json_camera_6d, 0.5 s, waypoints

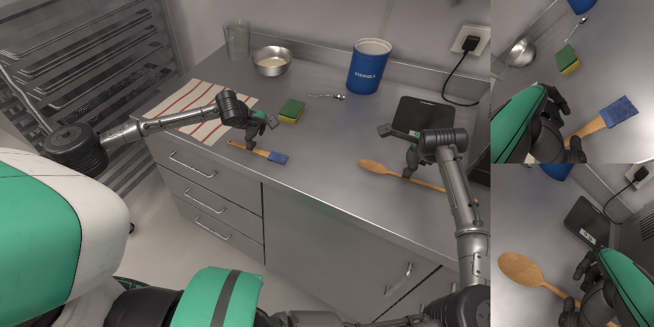R 430 12 738, 7 66 75, 50 -67 55, 16, tips 17 25 107, 17 68 108, 6 43 74, -10 40 66, -22 39 60. L 36 -67 833, 7 65 75, -45 70 -56, 20, tips 16 -22 106, 17 -72 107, 6 -44 74, -10 -40 66, -21 -39 60. Base. Camera 885, -7 -66 -75
{"right": {"position": [0.430, 0.012, 0.738], "rotation": [-0.861, -0.335, 0.383, 0.504, -0.670, 0.546], "gripper": 0.016, "thumb": [0.017, 0.025, 0.107], "index": [0.017, 0.068, 0.108], "middle": [0.006, 0.043, 0.074], "ring": [-0.010, 0.040, 0.066], "little": [-0.022, 0.039, 0.060]}, "left": {"position": [0.036, -0.067, 0.833], "rotation": [0.892, 0.297, -0.340, -0.446, 0.696, -0.563], "gripper": 0.020, "thumb": [0.016, -0.022, 0.106], "index": [0.017, -0.072, 0.107], "middle": [0.006, -0.044, 0.074], "ring": [-0.010, -0.040, 0.066], "little": [-0.021, -0.039, 0.060]}, "base": [0.000, 0.000, 0.000]}

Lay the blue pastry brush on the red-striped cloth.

{"right": {"position": [0.441, 0.051, 0.787], "rotation": [-0.861, -0.335, 0.383, 0.503, -0.670, 0.545], "gripper": 0.015, "thumb": [0.016, 0.025, 0.106], "index": [0.017, 0.068, 0.108], "middle": [0.006, 0.043, 0.074], "ring": [-0.010, 0.040, 0.067], "little": [-0.021, 0.039, 0.060]}, "left": {"position": [0.047, -0.026, 0.880], "rotation": [0.882, 0.313, -0.353, -0.467, 0.689, -0.554], "gripper": 0.020, "thumb": [0.016, -0.022, 0.106], "index": [0.016, -0.072, 0.107], "middle": [0.006, -0.044, 0.074], "ring": [-0.010, -0.041, 0.066], "little": [-0.020, -0.039, 0.060]}, "base": [0.000, 0.000, 0.000]}
